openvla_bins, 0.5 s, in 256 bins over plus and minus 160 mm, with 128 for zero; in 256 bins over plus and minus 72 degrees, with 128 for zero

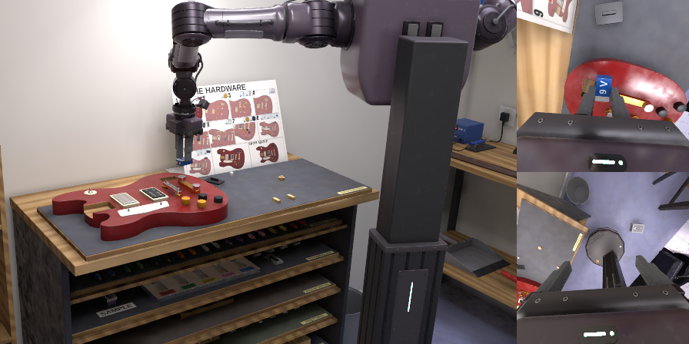R 494 -338 1908, -6 95 32, 94 16 -29, 110. L -221 -48 1904, -5 95 32, 75 25 -61, 25. Base. Camera 714, 5 -94 -32

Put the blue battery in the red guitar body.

128 128 128 128 128 128 255 92 155 136 127 145 134 0 128 128 128
